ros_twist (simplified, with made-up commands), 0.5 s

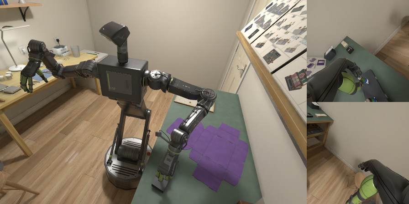R 256 -440 342, 0 0 -100, 100 0 0, 96, tips 15 -12 123, 21 106 124, 4 106 125, -13 107 122, -28 104 102. L 457 365 94, 1 1 -100, -96 29 0, 17, tips 15 -31 124, 24 -63 126, 6 -63 125, -10 -40 65, -22 -40 57. Base. Camera 850 362 835, -79 -15 -60, -23 97 6

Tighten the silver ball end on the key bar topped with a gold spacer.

right_twist: {linear: {x: 0.000, y: 0.000, z: 0.000}, angular: {x: 0.00, y: 0.00, z: 0.00}}
right_gripper: {position: 0.096}
right_thumb: {thumb_x: 0.000, thumb_y: 0.000, thumb_z: 0.000}
right_index: {index_x: 0.000, index_y: 0.000, index_z: 0.000}
right_middle: {middle_x: 0.000, middle_y: 0.000, middle_z: 0.000}
right_ring: {ring_x: 0.000, ring_y: 0.000, ring_z: 0.000}
right_little: {little_x: 0.000, little_y: 0.000, little_z: 0.000}
left_twist: {linear: {x: 0.001, y: -0.003, z: -0.001}, angular: {x: 0.00, y: 0.00, z: 0.00}}
left_gripper: {position: 0.008}
left_thumb: {thumb_x: 0.000, thumb_y: -0.009, thumb_z: 0.001}
left_index: {index_x: 0.000, index_y: 0.012, index_z: -0.002}
left_middle: {middle_x: -0.001, middle_y: 0.007, middle_z: -0.001}
left_ring: {ring_x: 0.000, ring_y: 0.000, ring_z: 0.000}
left_little: {little_x: 0.001, little_y: 0.002, little_z: 0.004}
cmd_vel: {linear: {x: 0.000, y: 0.000}, angular: {z: 0.000}}
